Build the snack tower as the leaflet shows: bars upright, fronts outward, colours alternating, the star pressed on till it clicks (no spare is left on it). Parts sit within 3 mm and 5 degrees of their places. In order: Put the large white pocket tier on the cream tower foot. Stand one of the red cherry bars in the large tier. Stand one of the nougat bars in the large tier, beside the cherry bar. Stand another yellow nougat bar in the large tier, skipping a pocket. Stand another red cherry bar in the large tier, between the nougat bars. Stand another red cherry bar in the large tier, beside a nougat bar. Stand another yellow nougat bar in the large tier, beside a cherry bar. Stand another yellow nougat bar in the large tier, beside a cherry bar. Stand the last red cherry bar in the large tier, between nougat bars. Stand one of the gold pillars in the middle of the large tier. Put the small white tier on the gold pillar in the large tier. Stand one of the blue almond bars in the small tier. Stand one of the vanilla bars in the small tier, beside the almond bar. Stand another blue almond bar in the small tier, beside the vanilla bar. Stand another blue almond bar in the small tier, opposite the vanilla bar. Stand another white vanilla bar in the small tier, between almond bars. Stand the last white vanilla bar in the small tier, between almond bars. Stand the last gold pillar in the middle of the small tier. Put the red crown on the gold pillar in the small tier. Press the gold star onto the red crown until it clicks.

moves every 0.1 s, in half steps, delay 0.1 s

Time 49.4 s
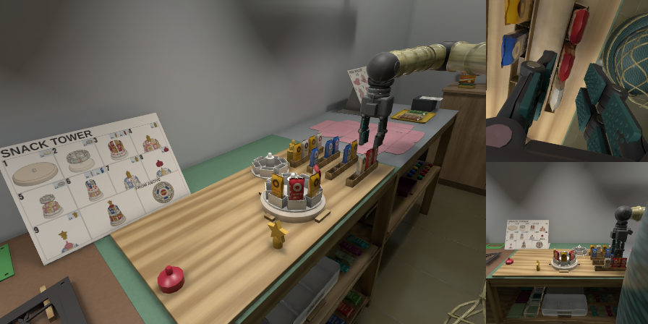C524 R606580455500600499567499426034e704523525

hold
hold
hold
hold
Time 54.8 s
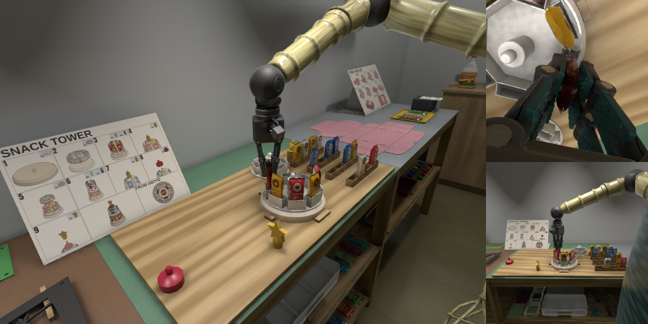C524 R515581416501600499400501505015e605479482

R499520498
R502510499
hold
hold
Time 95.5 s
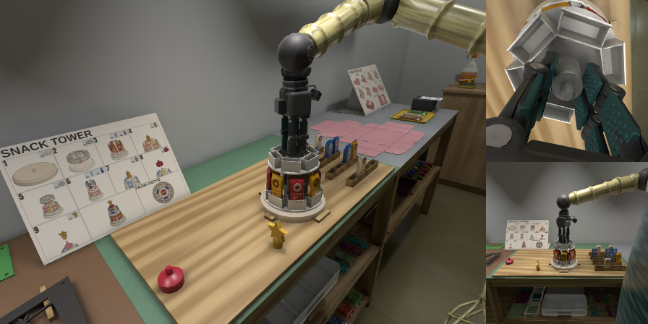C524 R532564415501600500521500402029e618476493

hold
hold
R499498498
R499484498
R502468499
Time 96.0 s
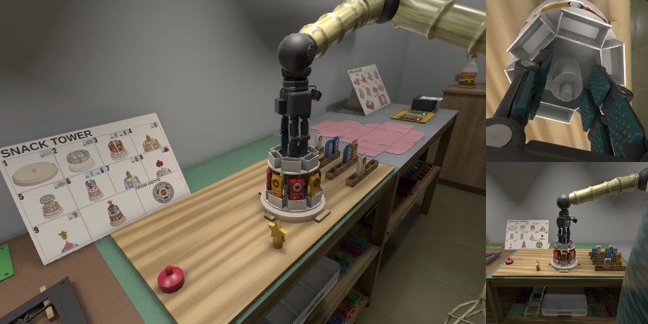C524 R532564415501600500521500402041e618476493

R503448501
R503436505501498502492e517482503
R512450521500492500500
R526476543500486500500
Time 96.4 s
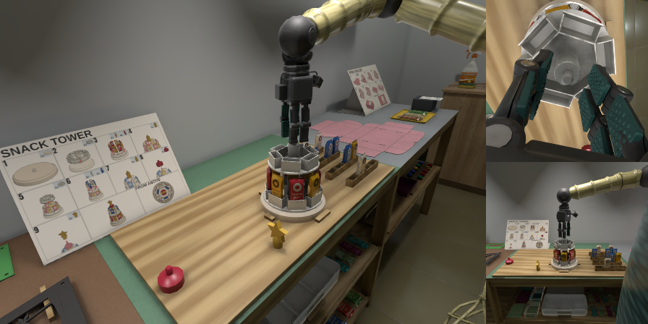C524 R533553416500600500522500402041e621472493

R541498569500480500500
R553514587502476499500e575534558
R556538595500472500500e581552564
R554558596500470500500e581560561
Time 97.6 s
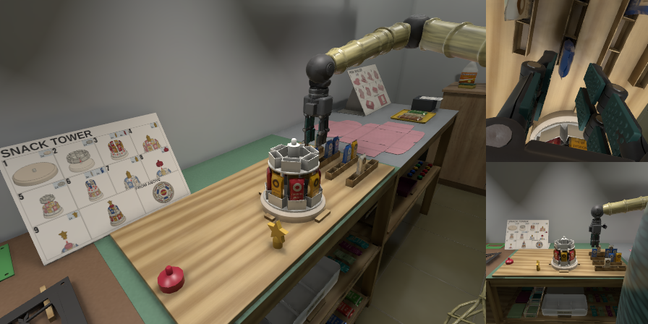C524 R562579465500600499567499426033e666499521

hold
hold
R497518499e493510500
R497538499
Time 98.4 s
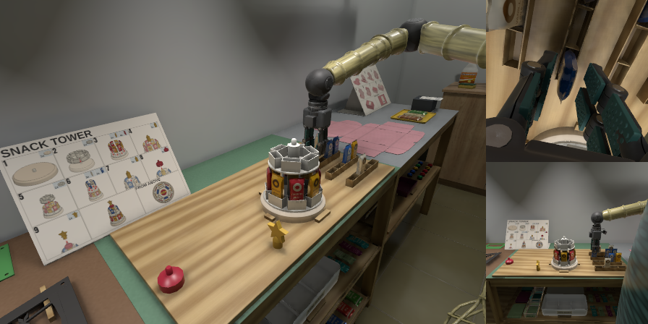C524 R562590466501600500567499426033e664502521

R502512499
R500504500500500500475
hold
hold
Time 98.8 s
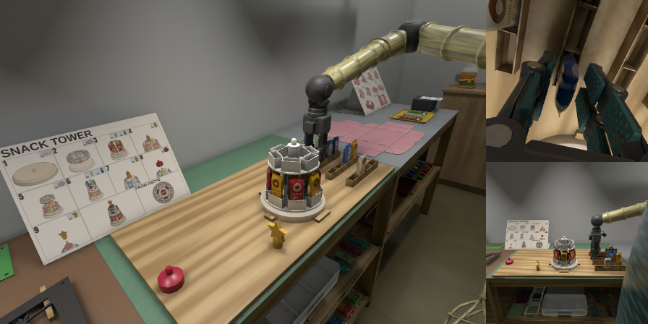C524 R562594466501600500567499426032e663503521

hold
R502496499
R502482499
R499464498
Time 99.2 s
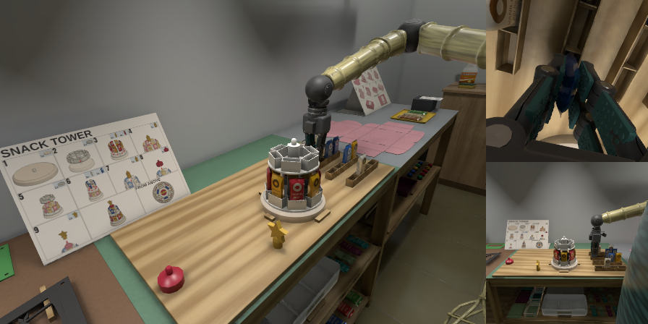C524 R562594466501600500567499426015e663503521

R496438491e503486498
R492412477e501480497
R484400451e474462486
R474396424e450444475
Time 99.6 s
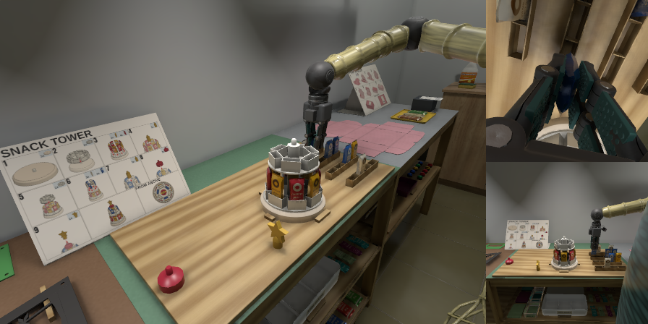C524 R561581464500600500567500426015e664500521

R466394402e435432467
R463394393e424428457
R460394389e421426449
R462400391e425428444
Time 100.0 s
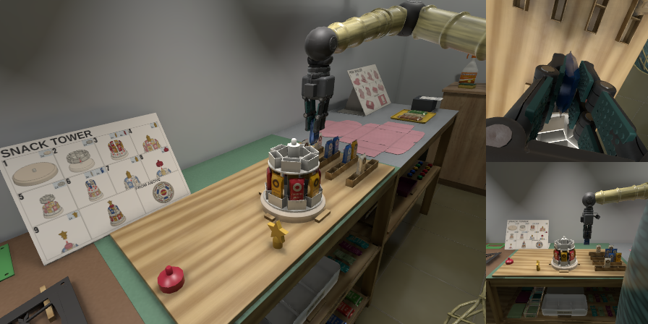C524 R554557444500600500567500426015e651486514

R463416390e424436440
R464442392e426446439
R464480399e427462440
R467510411e431480447
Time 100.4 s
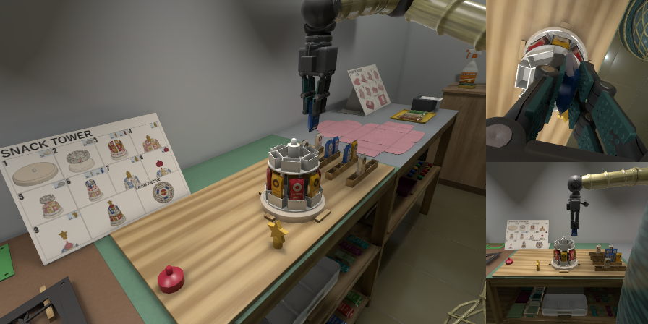C524 R546539420501600500567500426015e634471500

R476528439498502501500e450496464
R490532466e472504483
R498522487e488508496
hold
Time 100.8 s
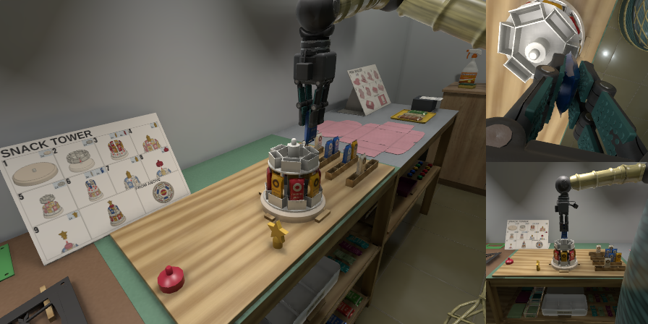C524 R541543406501600500567500426015e623468492

hold
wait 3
R500500500
R500500500
R500500500
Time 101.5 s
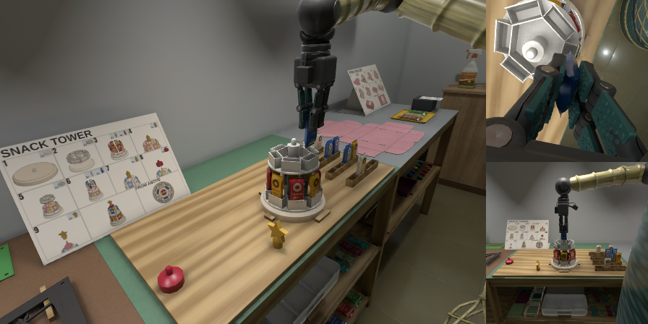C524 R541544406500600500567500426015e622469492

hold
R500500500
hold
R502508499
R502522499
R502534499
R502540499
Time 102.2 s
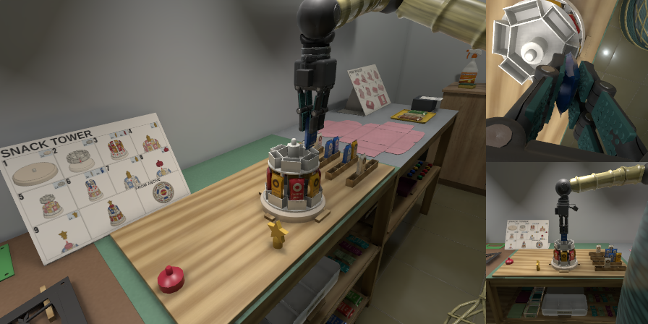C524 R541547406500600500567500426015e622470492

R499538498e489518502
R499534498e489520502
R502530499
R502524499
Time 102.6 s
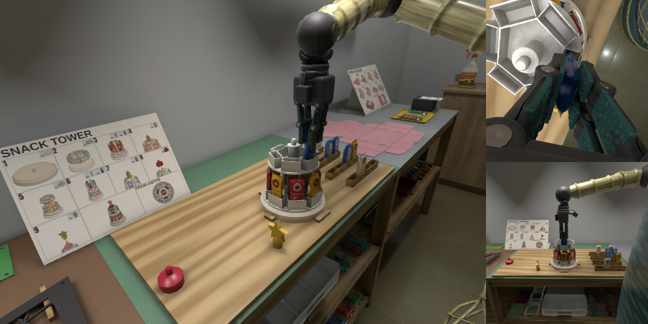C524 R541555406501600500567500426015e620473492

R500514500
hold
hold
hold
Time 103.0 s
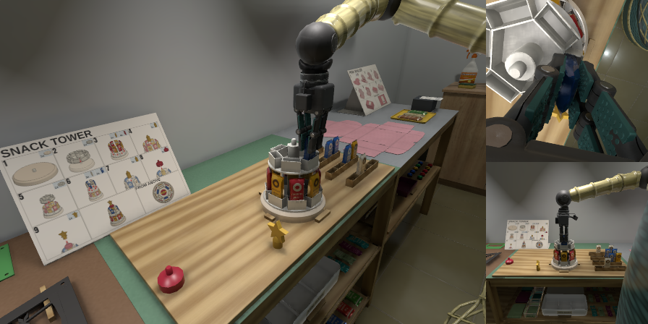C524 R541559406500600500567500426015e619474492

hold
hold
R501498497
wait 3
R500500500500500500511
hold
hold
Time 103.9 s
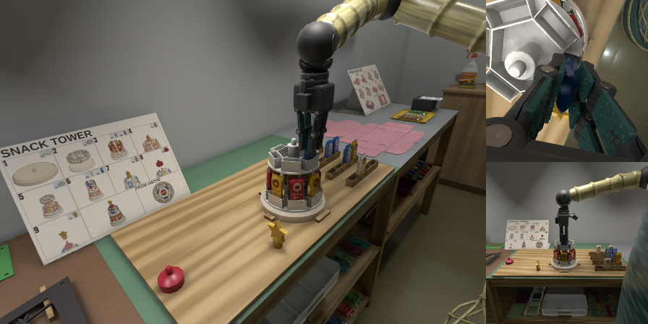C524 R541559406500600500567500426021e619474492

hold
R501490497
R501472497
R503450501
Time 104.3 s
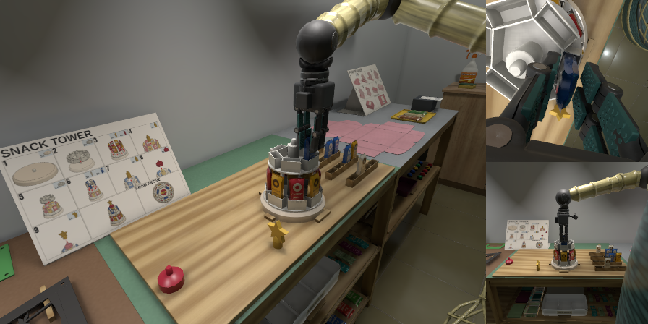C524 R541557406500600500567499426026e619474492

R504432502e518480502
R519440514500500500508e529490514
R544466533
R570494552
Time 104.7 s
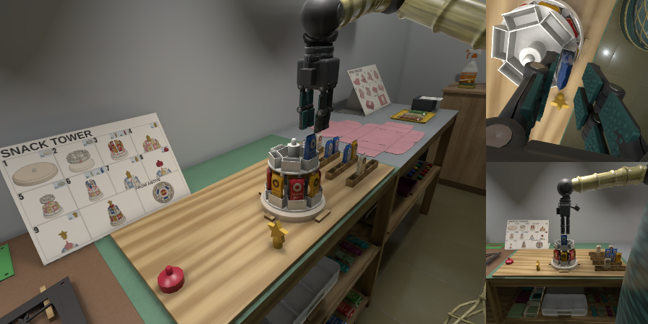C524 R544545408500600500567500426034e624470494

R589514566e588532564
R598538572e597552570
R600564575e603562568
R599580573e604572563
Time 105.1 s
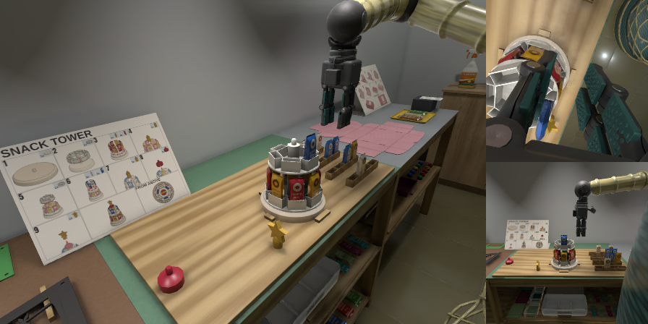C524 R564550423500600499567500426034e643476507

R602584574e610584557
R601582572e618592551
R596582569502498499500e619598541
R581574557
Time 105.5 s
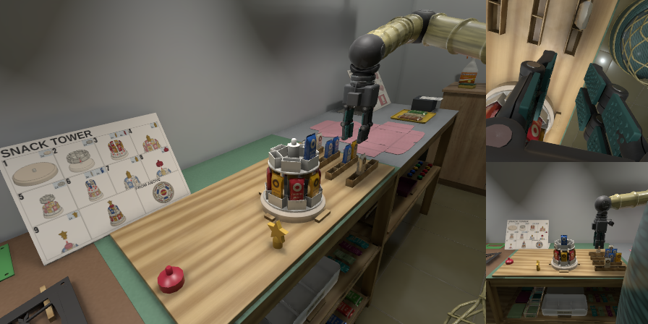C524 R586569439500600499567500426034e669495521

R557558539
R532536522
hold
hold
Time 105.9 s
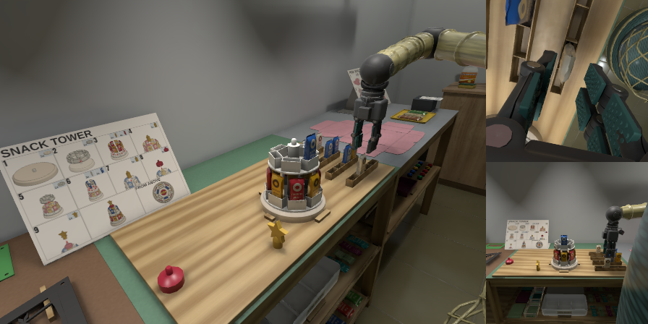C524 R597580447500600500568500426034e687510525

R499500498
hold
hold
R500520500
R498540501
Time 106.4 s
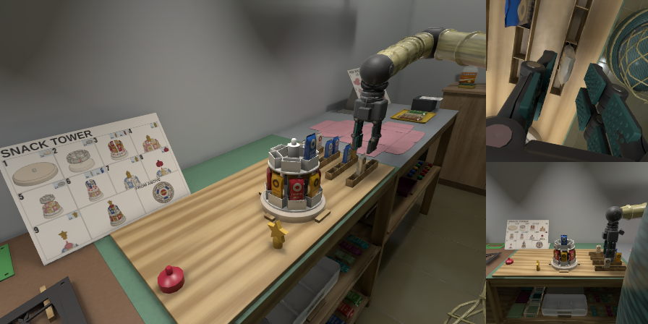C524 R597580447500600500568500426034e687510525

R498552501
R500552500
R501540497
R501526497500500500500
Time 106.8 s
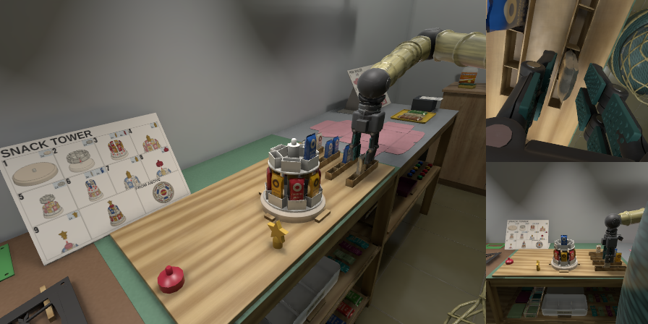C524 R597591447501600500567500426034e685511525

hold
R500502500500500500474
hold
hold
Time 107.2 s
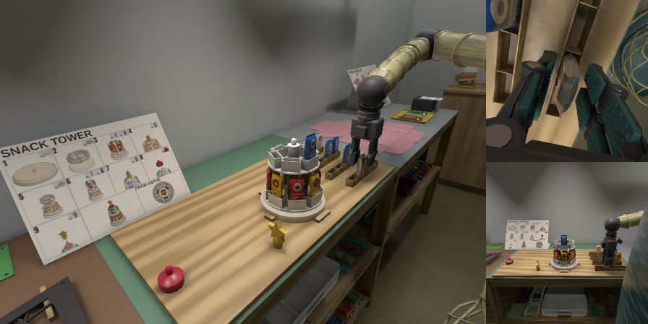C524 R597594447501600500567499426034e684511525

hold
R501496497
R501482497
R499462498
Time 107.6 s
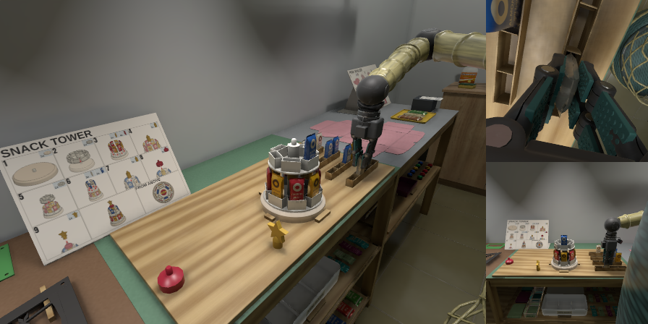C524 R597594447501600500567499426015e684511525

R488430493500494500500
R474404486500486500500
R446392469500468500500e437438484
R419388453502452499500e401414474
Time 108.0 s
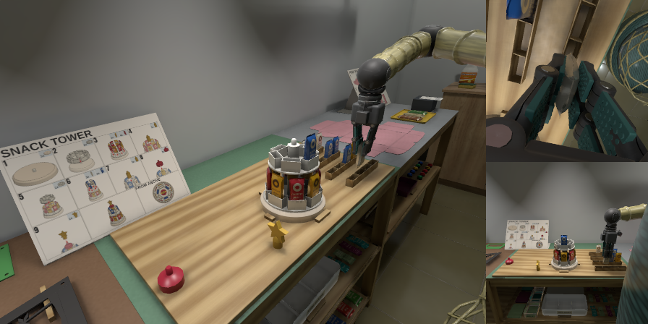C524 R594579446500600500571500430015e683506524

R400386444501444497500e383402460
R394388438499440498500e387404452
R393390439498438501500e394414445
R393394439499438503500e398426440
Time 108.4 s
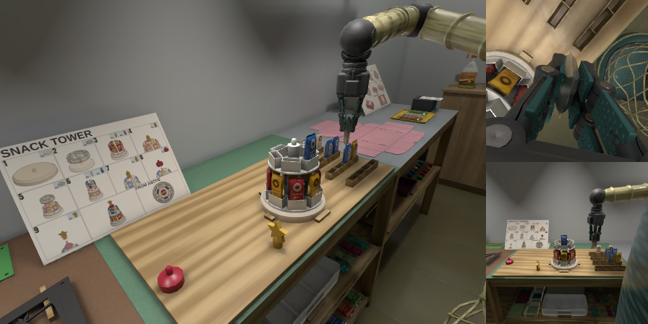C524 R574554434502600500593498464015e660486516

R395420440499440503500e403444440
R403448444498444501500e409462443
R427480459498458501500e432482459
R455502475499476503500e457496475
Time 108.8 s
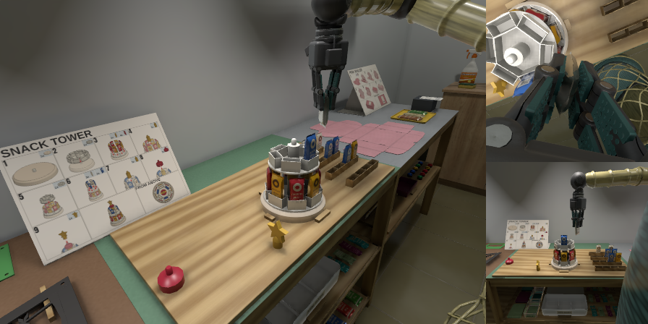C524 R551536421502600500600498509015e638473503

R481506489499488503500
hold
hold
hold
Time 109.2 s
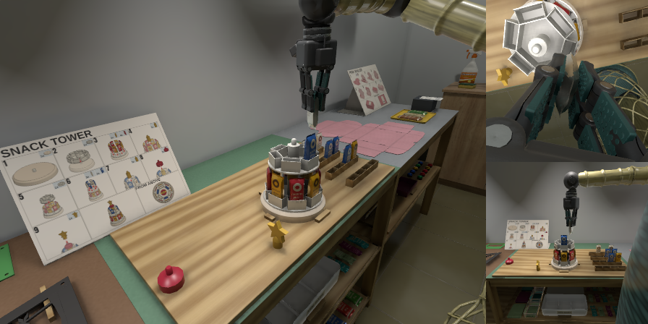C524 R545536418501600500598499521015e632472500

hold
R500524500
R500550500
R500564500e490526507
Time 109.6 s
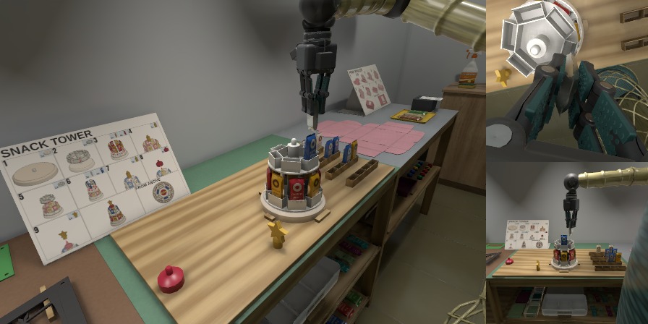C524 R545540418501600500598499521015e632473500

R500568500e490528507
R502560499e491524504
R502546499e492518503
R502536499e494514502
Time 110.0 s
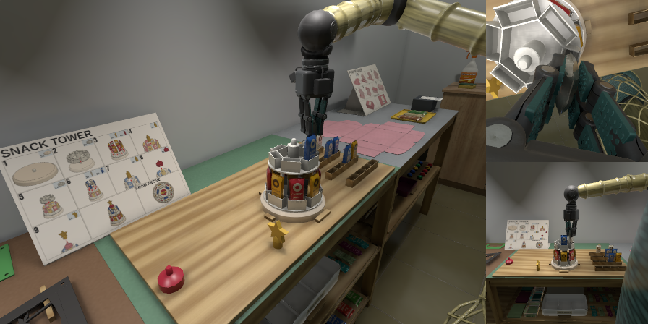C524 R545554418501600500598499521015e629478501

R502528499e497510502
R502516499e498506501
Re500500500
hold
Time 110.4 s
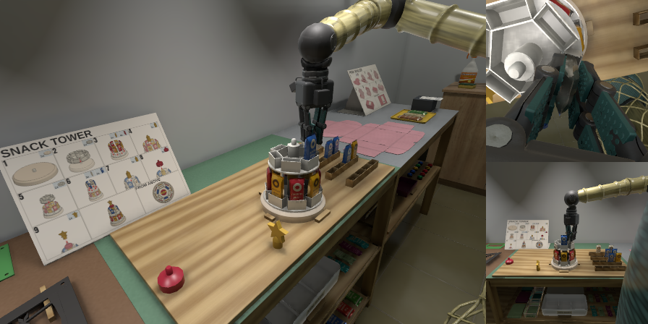C524 R545559418501600500598500521015e629481501

hold
R499498498500500500511
hold
hold
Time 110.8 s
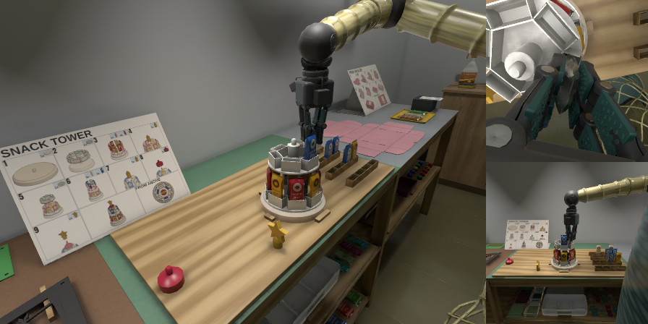C524 R545559418500600500598500521020e629480501

R502500499
R500498500
R500486500
R500468500
R502446499e509484499
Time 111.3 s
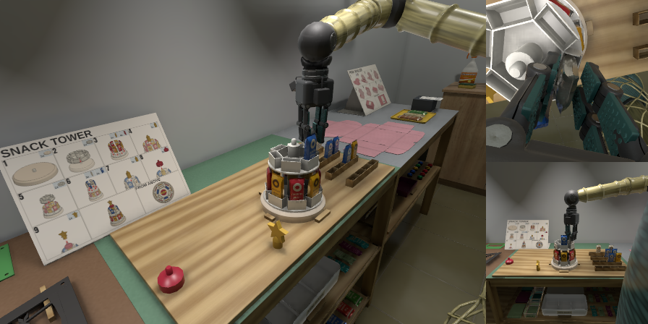C524 R545558418501600500598500521026e629480501

R504434502502502499508e512482499
R515448516502510499500
R532470534500520500500
R554488556500532500500
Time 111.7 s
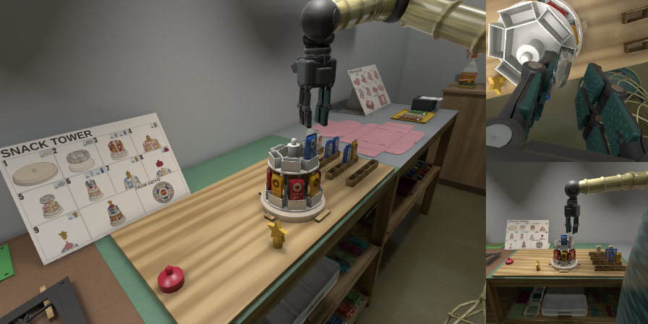C524 R546546420501600500598499518034e633476502

R569504572500542500500e588526550
R574528578500546500500e597546556
R575550580502548499500e598558553
R577566581501548497500
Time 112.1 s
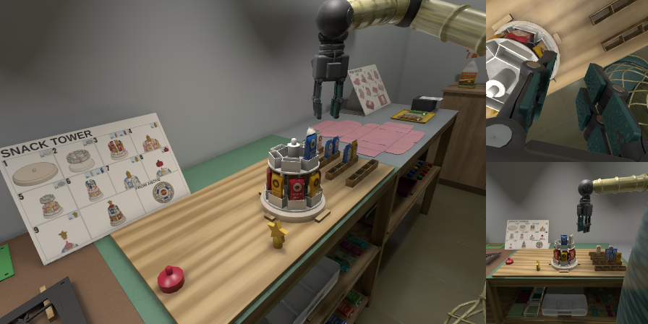C524 R560547435500600500599500488034e651482512

R577572581501548497500
R577574581502548499500
R576574579502548499500
R573574574502546499500
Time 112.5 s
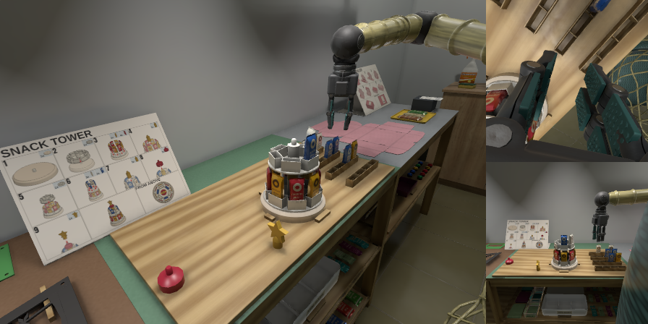C524 R577562453500600500588499453034e675498522

R567570568502540499500
R549556552502530499500
R530540531502520499500
R513520513
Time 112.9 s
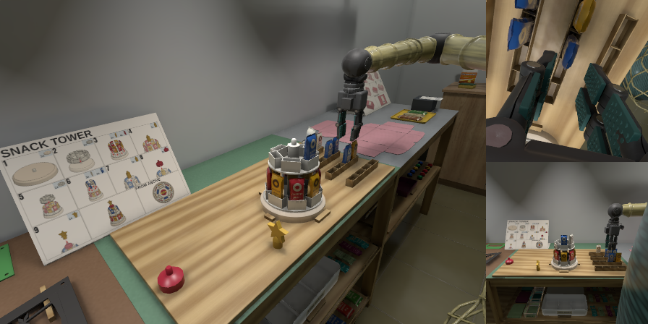C524 R592577467500600499570499429034e696516525

hold
hold
hold
R500520500
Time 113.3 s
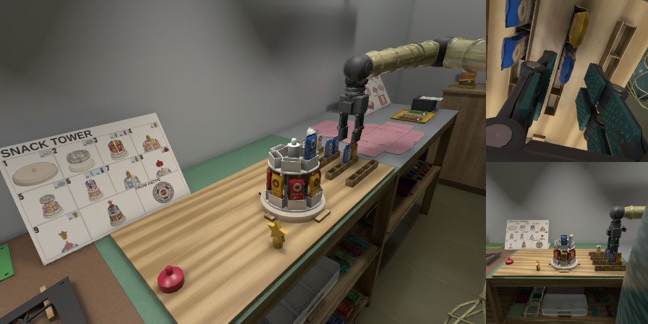C524 R593580469501600500568499426034e699518525

R499540498
R501550497
R501550497
R501540497
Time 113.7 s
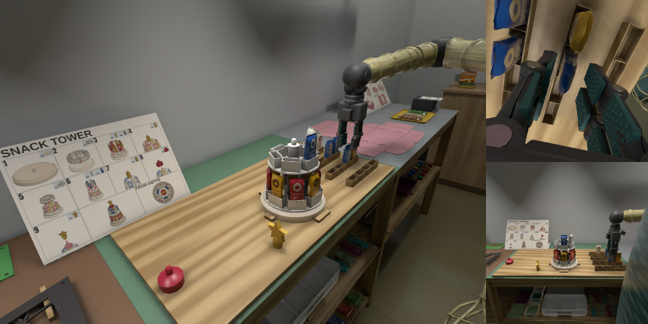C524 R593588469501600500568499426034e698519525

R500526500
R500512500
R501502497501500502474
hold
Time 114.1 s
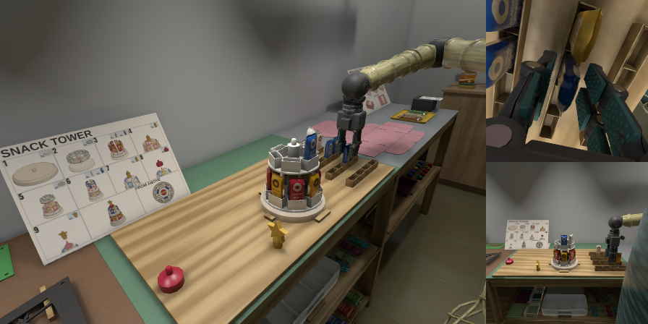C524 R593594469501600500568499426034e697519525

R500498500500500500500
hold
R500496500
R501482497
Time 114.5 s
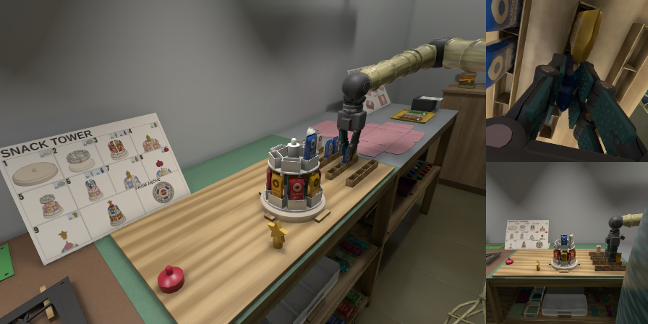C524 R593594469501600500568500426015e697519525

R501464497
R499434498
R499408498
R494396494500494500500
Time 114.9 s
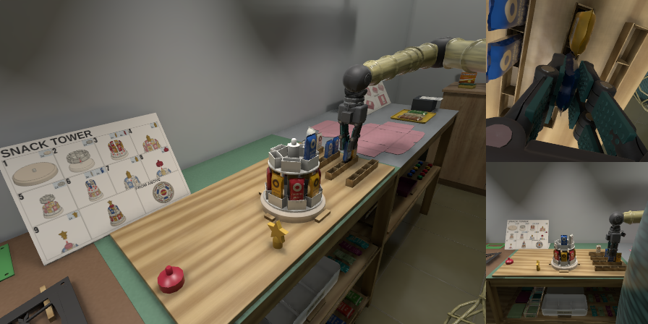C524 R593586469500600500568500426015e699519525

R485392488499486498500
R465390473501464497500e446440498
R444388458502442499500e421418493
R426390446500424500500e402404483
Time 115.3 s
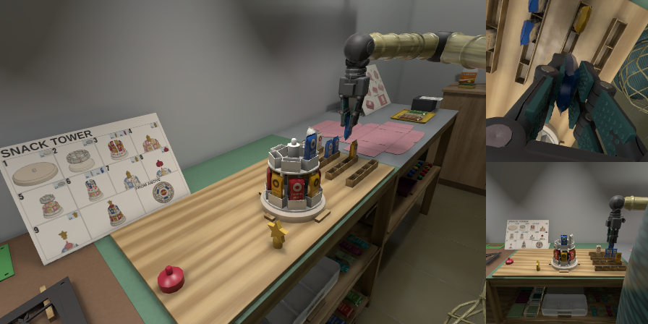C524 R590562466500600500577500437015e693511525

R419394439500416500500e397402475
R416406435500412500500e394410467
R415428437500412500500e402424464
R416460438498412501500e405442462
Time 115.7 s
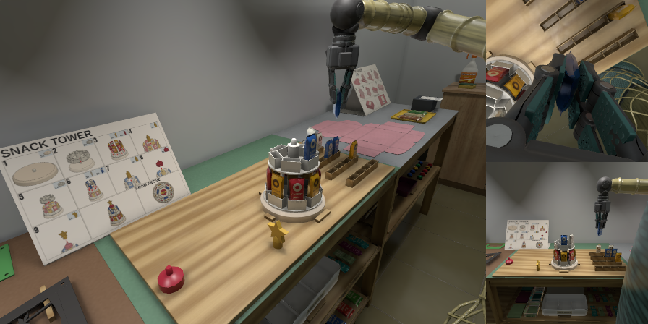C524 R572539454501600500600499494015e671490520

R417484440498412501500e405462462
R419498439498414501500
R419502439498414501500
R421502442499416503500e412488458
